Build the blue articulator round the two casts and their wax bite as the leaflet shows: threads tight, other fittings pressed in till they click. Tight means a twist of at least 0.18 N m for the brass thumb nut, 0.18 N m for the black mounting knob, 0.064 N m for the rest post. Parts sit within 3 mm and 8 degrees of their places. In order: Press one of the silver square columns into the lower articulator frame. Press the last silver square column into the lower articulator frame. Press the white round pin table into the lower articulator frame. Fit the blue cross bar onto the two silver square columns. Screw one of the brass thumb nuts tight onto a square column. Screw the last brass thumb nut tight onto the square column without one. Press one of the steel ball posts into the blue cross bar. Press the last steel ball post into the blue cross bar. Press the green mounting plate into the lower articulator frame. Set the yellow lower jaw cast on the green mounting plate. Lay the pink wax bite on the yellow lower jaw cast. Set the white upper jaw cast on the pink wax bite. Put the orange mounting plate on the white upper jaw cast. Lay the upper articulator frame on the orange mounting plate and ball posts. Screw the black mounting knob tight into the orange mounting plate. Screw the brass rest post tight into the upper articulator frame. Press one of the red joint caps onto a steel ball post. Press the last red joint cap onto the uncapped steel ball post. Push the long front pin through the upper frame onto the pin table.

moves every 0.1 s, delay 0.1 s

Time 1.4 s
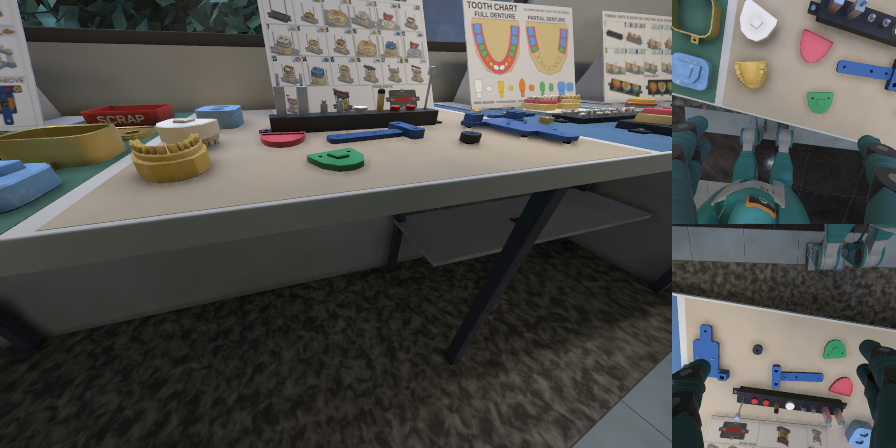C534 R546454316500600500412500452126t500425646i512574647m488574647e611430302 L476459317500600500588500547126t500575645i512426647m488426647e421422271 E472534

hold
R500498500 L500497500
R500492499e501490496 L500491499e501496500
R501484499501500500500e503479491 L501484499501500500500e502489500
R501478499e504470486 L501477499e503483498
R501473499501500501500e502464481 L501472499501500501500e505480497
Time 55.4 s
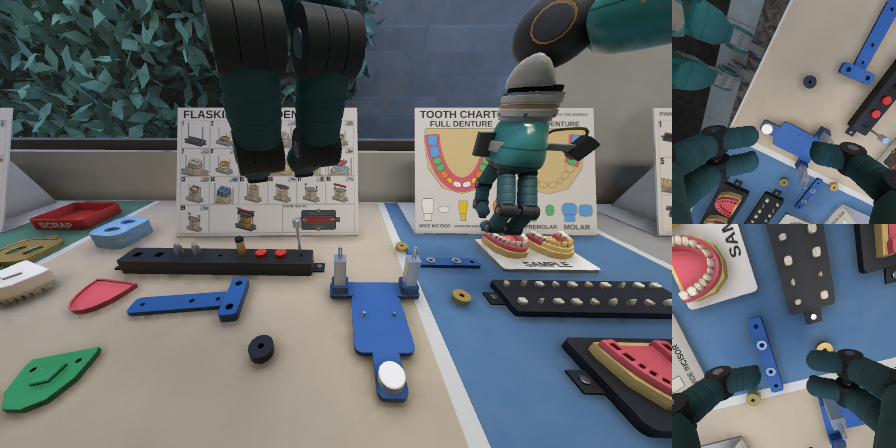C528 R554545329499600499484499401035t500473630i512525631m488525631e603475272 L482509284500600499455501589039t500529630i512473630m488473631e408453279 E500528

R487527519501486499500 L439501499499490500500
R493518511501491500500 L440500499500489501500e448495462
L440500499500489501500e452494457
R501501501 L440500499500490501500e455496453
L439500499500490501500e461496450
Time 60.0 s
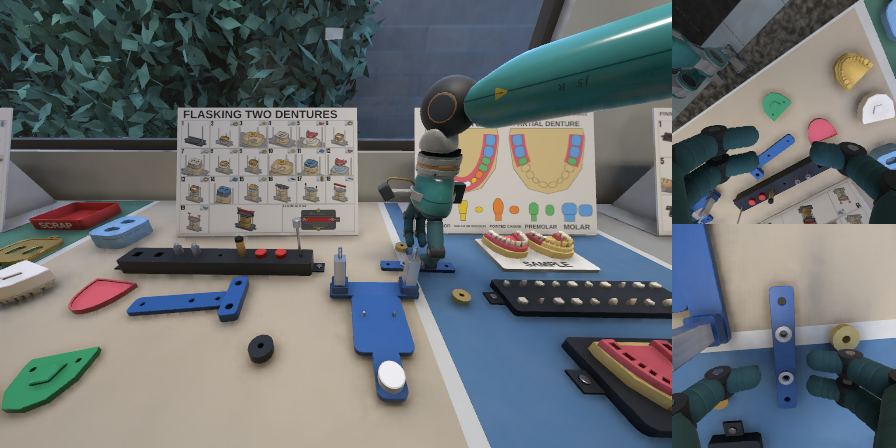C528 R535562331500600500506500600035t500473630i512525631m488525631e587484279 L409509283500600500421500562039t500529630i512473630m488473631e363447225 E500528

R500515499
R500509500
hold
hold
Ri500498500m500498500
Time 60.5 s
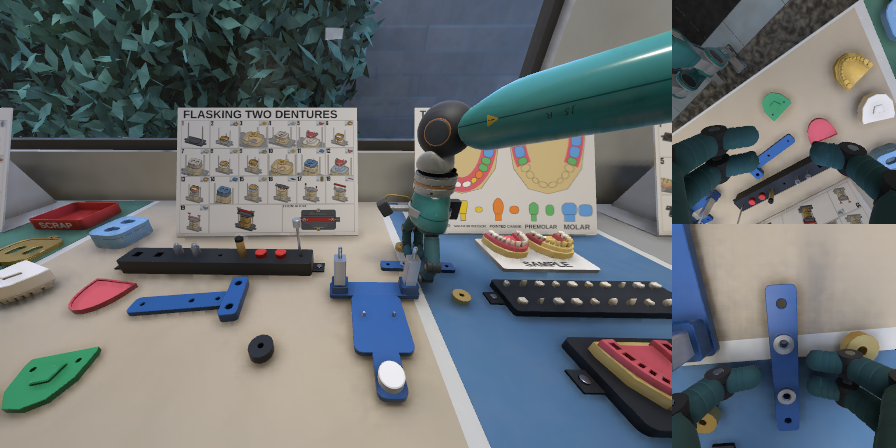C528 R535566331500600500506500600034t500473630i512525631m488525630e586487279 L409509283500600500421500562039t500529630i512473630m488473631e363447225 E500528

Rt500504500i500495500m500495500
hold
Rt500504500i500495500m500495500
Rt500503500i500495500m500495500
Rt500503500i500495500m500495500
Rt500503500i500495500m500495500
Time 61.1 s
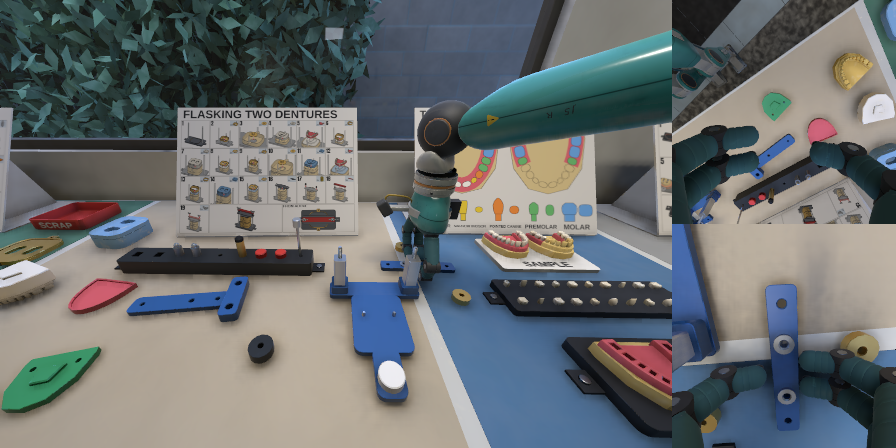C528 R535566331500600500506500600023t500478630i512518631m488518631e586487279 L409509283500600500421500562039t500529630i512473630m488473631e363447225 E500528

Rt500504500i500495500m500495500
Rt500504500i500495500m500495500
Rt500504500i500495500m500495500
Rt500502498i500498499m500498499
Rt500506496i500495497m500495497
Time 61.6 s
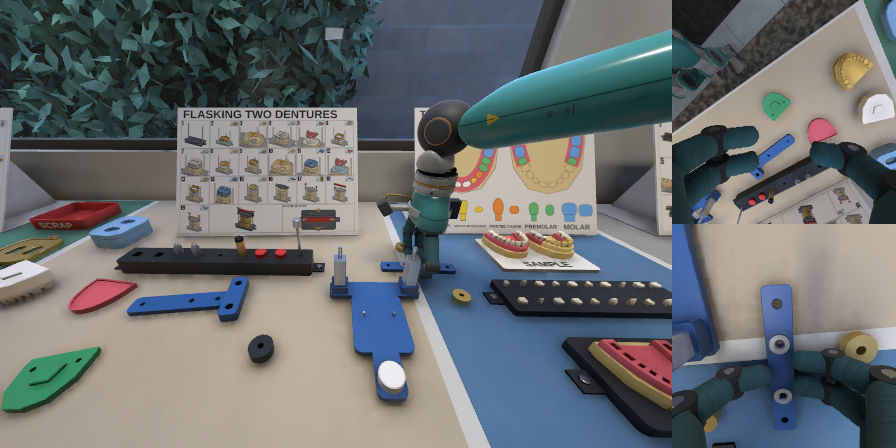C528 R535566331500600500506500600016t500481631i512514631m488514631e586487279 L409509283500600500421500562039t500529630i512473630m488473631e363447225 E500528

Rt500509493i500493495m500493495
Rt500510494
Rt500512494i500491496m500491496
hold
hold
Ri500491495m500491495
hold
hold
R500500500
R500499500
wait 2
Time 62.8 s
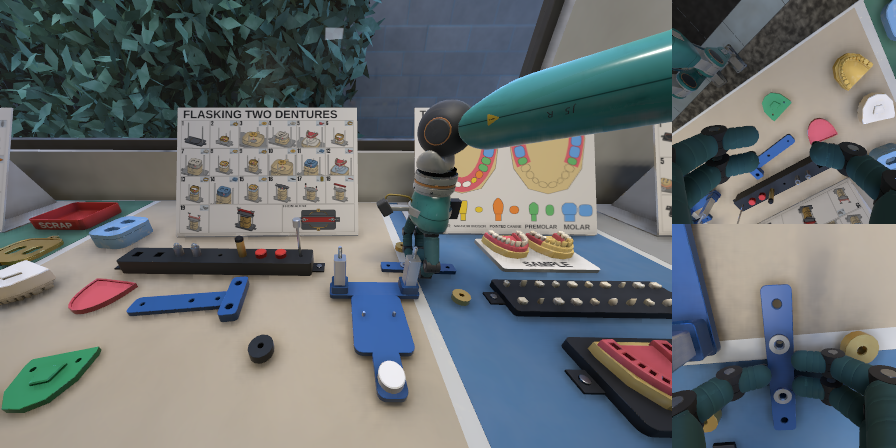C528 R535566331500600500506500600015t500481631i512514631m488514631e586487279 L409509283500600500421500562039t500529630i512473630m488473631e363447225 E500528

hold
R500499500
R500498500
hold
hold
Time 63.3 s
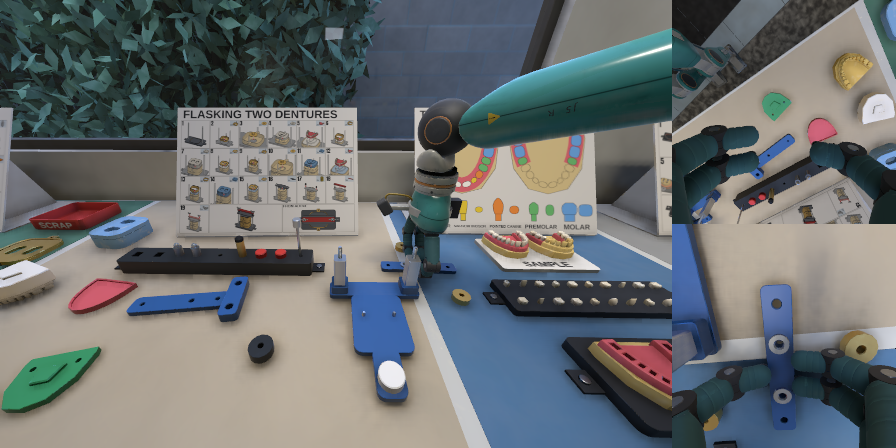C528 R535565331500600500506500600015t500481631i512514631m488514631e586486279 L409509283500600500421500562039t500529630i512473630m488473631e363447225 E500528

hold
R500491500
R500479500
R499466501
R498457499499500500500
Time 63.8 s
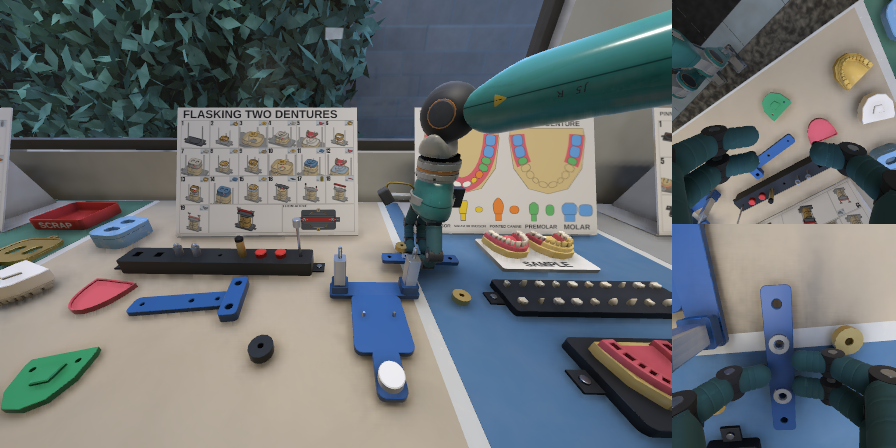C528 R535555331500600500506500600015t500481631i512514631m488514631e588482279 L409509283500600500421500562039t500529630i512473630m488473631e363447225 E500528

R493450497498499501500
R486448493
R473460484498499500500
R462475477
R459492476498499500500e480493507
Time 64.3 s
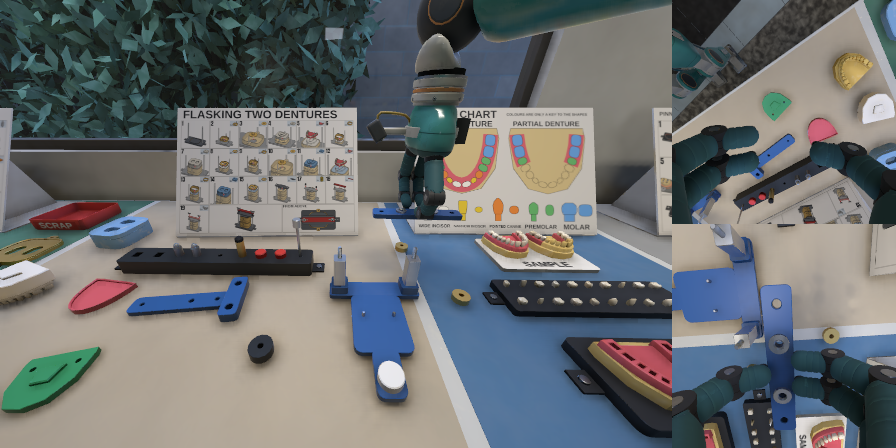C528 R525535325499600498504502600015t500481631i512514631m488514631e585471281 L409509283500600500421500562039t500529630i512473630m488473631e363448225 E500528

R464503479
R477512486
R490517494499500500500
R498512498
R500504500
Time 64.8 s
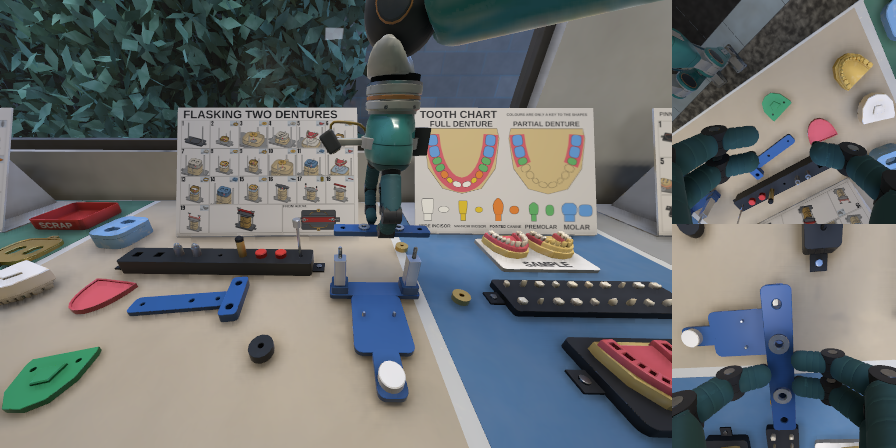C528 R514540318500600496503504600015t500481631i512514631m488514631e579473283 L409509283500600500421500562039t500529630i512473630m488473631e363448225 E500528

hold
hold
R498503494500499500500
R497505489501498500500
R498504492
R499501497500499500500
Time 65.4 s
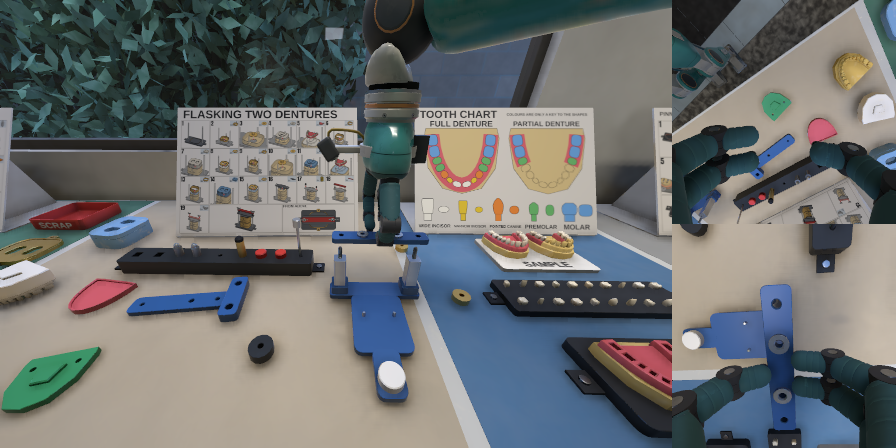C528 R513541316500600497502503600015t500481631i512514631m488514631e580473283 L409509283500600500421500562039t500529630i512473630m488473631e363447225 E500528

hold
hold
hold
R500502501501500500500
R500504501503501500500
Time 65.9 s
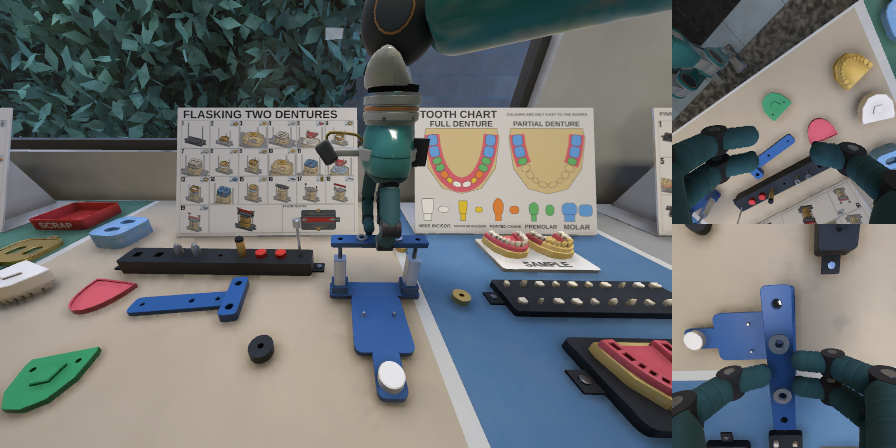C528 R513542316500600498501502600015t500481631i512514631m488514631e580473283 L409509283500600500421500562039t500529630i512473630m488473631e363447225 E500528

R500505501
R500505501501500500500
R500506500
R500506500
R500505500
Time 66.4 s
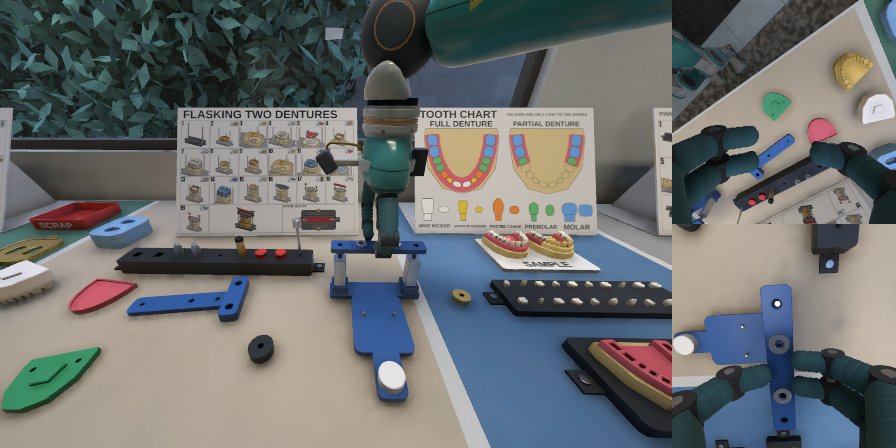C528 R513545316500600500502500600015t500481631i512514631m488514631e580475283 L409509283500600500421500562039t500529630i512473630m488473631e363447225 E500528

R500505500
R500505500
R500506500
R500506500
R500505500
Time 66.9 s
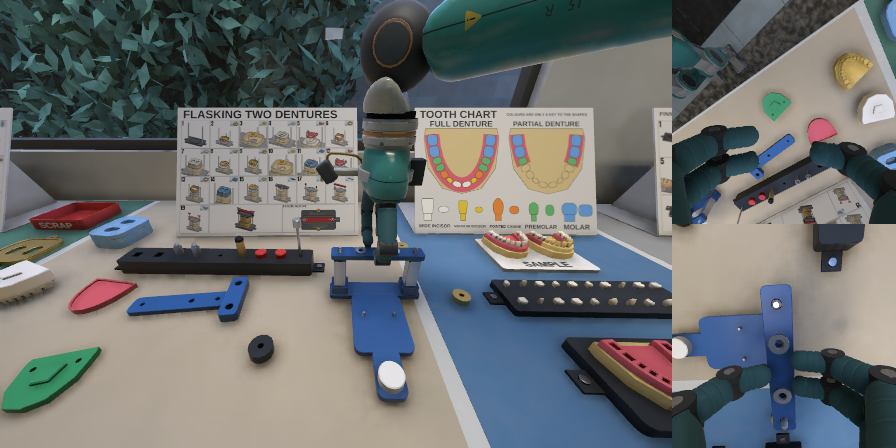C528 R513548316500600500502500600015t500481631i512514631m488514631e580477283 L409509283500600500421500562039t500529630i512473630m488473631e363447225 E500528

hold
R500502500
hold
hold
R500500500
hold
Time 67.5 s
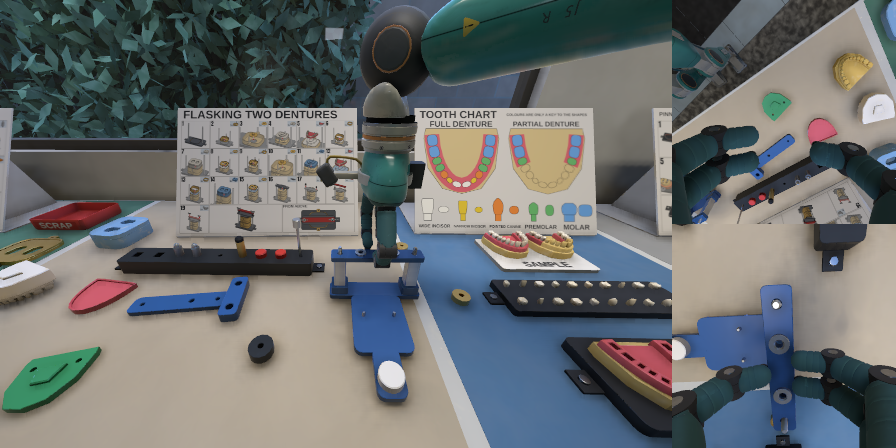C528 R513548316500600499502501600015t500481631i512514631m488514631e579477283 L409509283500600500421500562039t500529630i512473630m488473631e363448225 E500528

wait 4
R500500500
hold
Rt500509495i500494497m500494497
Rt500503498i500498499m500498499
Rt500499500i500501500m500501500
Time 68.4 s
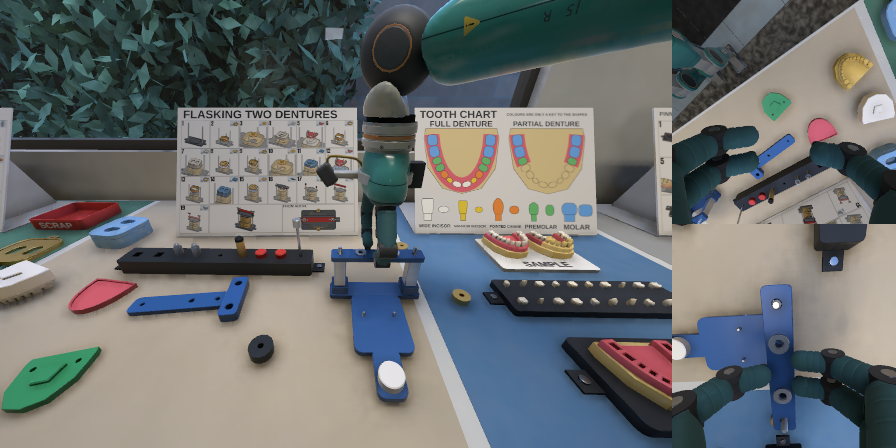C528 R513548316500600500502500600015t500481631i512514631m488514631e580477283 L409509283500600500421500562039t500529630i512473630m488473631e363447225 E500528

Rt500497500i500503500m500502500
Rt500496500i500504500m500504500
Rt500492500i500510500m500510500
Rt500495500
Rt500498499
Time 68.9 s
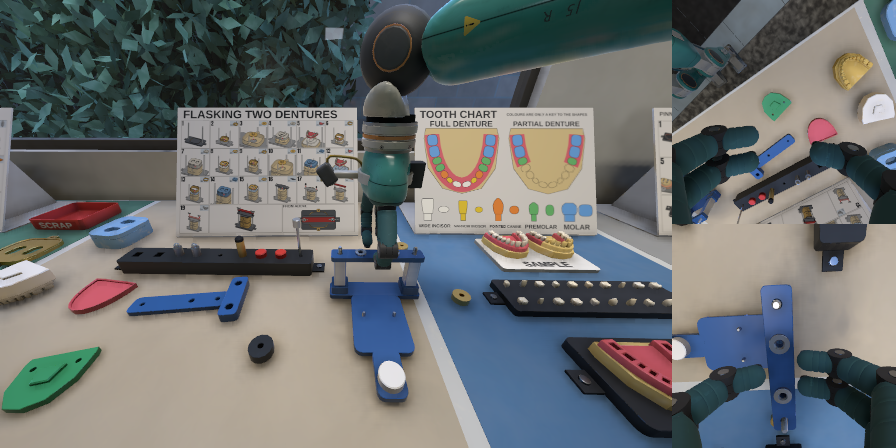C528 R513548316500600500502500600030t500474631i512522631m488522631e580477283 L409509283500600500421500562039t500529630i512473630m488473631e363447225 E500528

hold
hold
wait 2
R500497500t500499500i500501500m500501500 Lt500495500i500505500m500505500
R503487500500503500500 Lt500488500i500512500m500512500
R509477499500508500500 Li500512500m500512500
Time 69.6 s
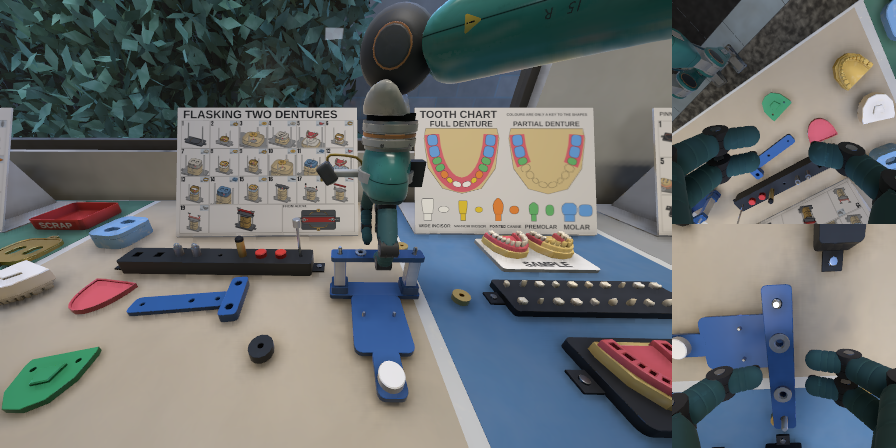C528 R513546316500600500503500600034t500474629i512525631m488525631e580475283 L409509283500600500421500562030t500524630i512477631m488477631e363447225 E500528

R527476497500517500500 Lt500491500i500505500m500505500
R546482495500526500500 Li500505500m500505500
R558493494500531500500 Lt500503498i500503499m500503499
R559504493500532500500 Lt500502499i500503500m500503500
R551519494499531500500 Lt500500499i500502499m500502499
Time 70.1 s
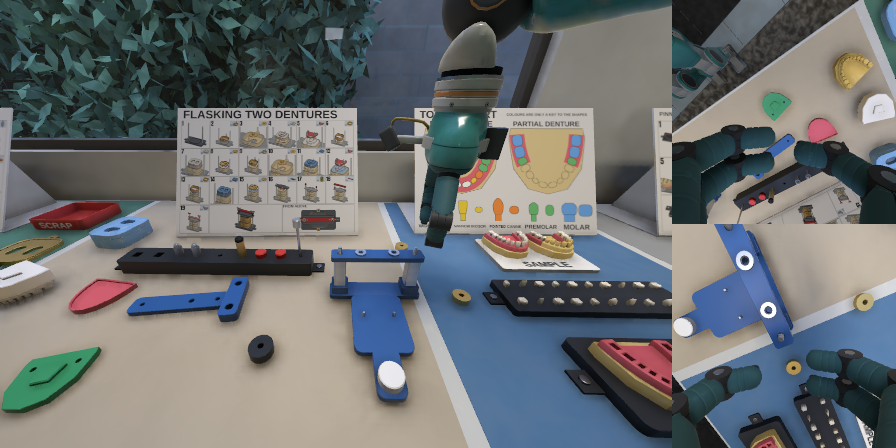C528 R537539313500600501548500588034t500474630i512525631m488525631e601470274 L409509283500600500421500562015t500518629i512486630m488486630e363448225 E500528

R539531496499528500500 Lt500493498i500505498m500505498
R523536497500523499500 Lt500498500i500501500m500501500
R511531499500518499500 Lt500496498i500503499m500503499
R503518500500510500500 Lt500501501i500498501m500498501
Li500498501
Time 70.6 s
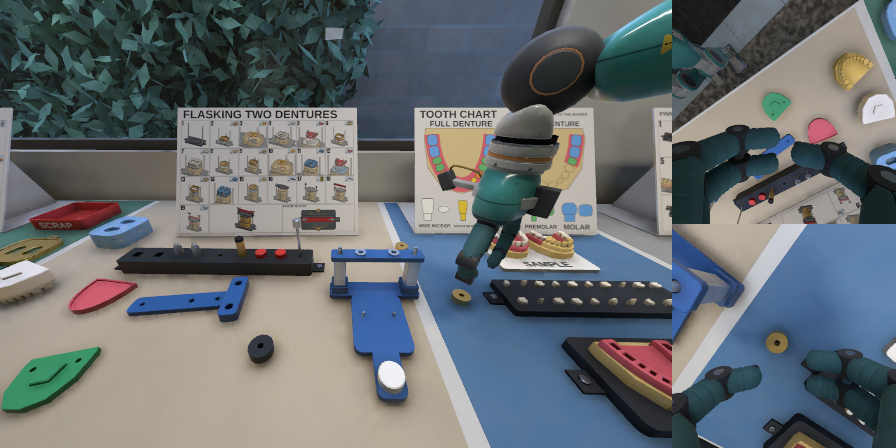C528 R549554312500600500578500563034t500474630i512525631m488525631e607477269 L409509283500600500421500562008t500514628i512489629m488489629e363447225 E500528

Lt500501502
hold
R499502500
R496511499
R493520498
R494524498
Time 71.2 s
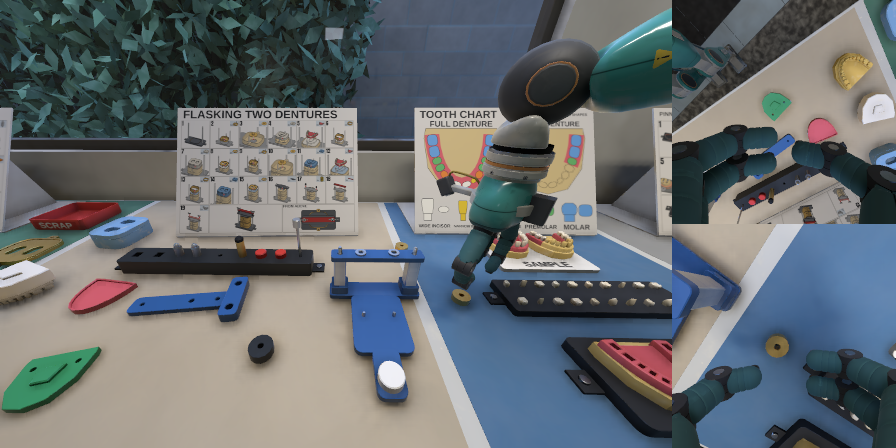C528 R548557312500600500578500563034t500474630i512525631m488525631e606480269 L409509283500600500421500562011t500515629i512487630m488487630e363448225 E500528

R496523500
R498519500
R500513500501500499500
R500507499
hold
